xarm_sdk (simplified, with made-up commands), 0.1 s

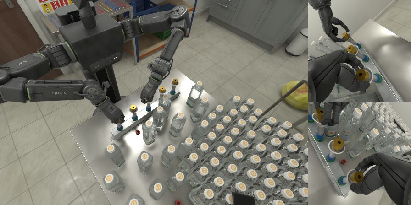R 446 -141 168, -15 -6 -99, 91 38 -16, 34, tips 12 16 105, 20 63 106, 5 62 105, -8 34 50, -18 33 45. L 448 57 166, -1 16 -99, -6 99 16, 33, tips 14 -16 105, 20 -62 105, 5 -62 105, -8 -34 49, -19 -34 45. Base. Camera 831 -242 823, -43 38 -82, 64 77 3
right.set_servo_cartesian([445.9, -140.8, 167.6, -170.7, 0.0, 112.4])
right.set_gripper_position(355)
right.move_thumb(12.1, 16.3, 104.7)
right.move_index(20.0, 62.8, 106.2)
right.move_middle(5.3, 62.5, 105.2)
right.move_ring(-8.1, 33.9, 49.5)
right.move_little(-18.0, 33.0, 45.0)
left.set_servo_cartesian([448.2, 57.4, 165.9, 170.9, 0.2, -176.5])
left.set_gripper_position(348)
left.move_thumb(13.8, -16.2, 104.6)
left.move_index(20.2, -61.8, 105.4)
left.move_middle(5.2, -61.9, 105.3)
left.move_ring(-8.4, -33.7, 49.4)
left.move_little(-18.5, -33.9, 44.8)
base.move(0.0, 0.0, 0.0)

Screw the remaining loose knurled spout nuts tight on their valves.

right.set_servo_cartesian([447.7, -141.6, 168.3, -171.7, -0.1, 149.1])
right.set_gripper_position(387)
right.move_thumb(11.9, 14.4, 104.7)
right.move_index(20.0, 64.9, 105.7)
right.move_middle(5.3, 64.4, 105.2)
right.move_ring(-8.2, 34.4, 52.7)
right.move_little(-18.0, 33.0, 48.5)
left.set_servo_cartesian([448.0, 56.6, 167.2, 172.0, 0.1, -140.2])
left.set_gripper_position(380)
left.move_thumb(13.7, -15.4, 104.6)
left.move_index(20.2, -63.6, 105.4)
left.move_middle(5.2, -63.7, 105.3)
left.move_ring(-8.4, -33.2, 53.0)
left.move_little(-18.0, -32.9, 47.6)
base.move(0.0, -0.1, 0.0)
